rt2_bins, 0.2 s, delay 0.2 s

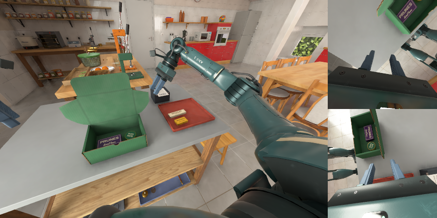R 563 -208 211, 4 56 -83, 100 -7 -1, 44. L 523 262 232, 2 -13 -99, -92 -40 3, 44. Base. Head -26 36. Camera 108 -38 447, 73 -35 -59, -43 -90 0

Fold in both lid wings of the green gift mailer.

0 128 128 128 128 128 128 152 143 108 132 127 125 102 153 128 128 128 128 128
